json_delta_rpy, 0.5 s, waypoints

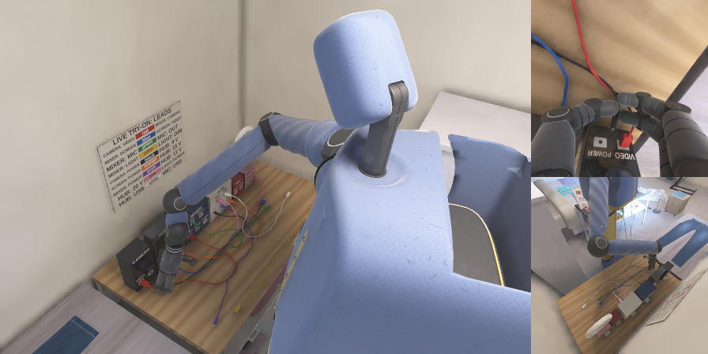R 634 -248 35, 16 16 -97, -9 99 14, 0, tips 0 -12 159, 15 5 160, -15 10 160. Base. Camera 96 514 1234, 19 -76 -61, -96 -28 4

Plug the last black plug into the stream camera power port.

{"arm": {"position": {"x": 15.9, "y": -3.3, "z": -3.7}, "rotation": {"roll": 1.5, "pitch": -1.3, "yaw": -12.2}, "thumb": {"thumb_x": 0.0, "thumb_y": 2.1, "thumb_z": -1.5}, "index": {"index_x": 0.0, "index_y": -1.7, "index_z": -1.1}, "middle": {"middle_x": 0.0, "middle_y": -2.9, "middle_z": -1.3}}}
